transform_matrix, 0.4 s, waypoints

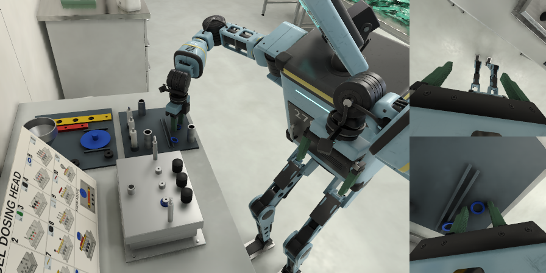R 365 -439 823, 0 0 -100, -87 -49 0, 44. L 361 175 1122, -1 0 -100, 0 -100 0, 110. Base. Camera 882 387 1612, -48 -59 -65, -82 57 8
right matrix: 0.487 -0.873 0.005 0.365 -0.873 -0.487 0.001 -0.439 0.001 -0.005 -1.000 0.823; gripper: 0.044
left matrix: 1.000 0.001 -0.009 0.361 0.001 -1.000 0.002 0.175 -0.009 -0.002 -1.000 1.122; gripper: 0.110
base: 0.000 0.000 0.000

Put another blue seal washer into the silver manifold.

right matrix: 0.488 -0.873 0.006 0.365 -0.873 -0.488 0.002 -0.438 0.002 -0.006 -1.000 0.821
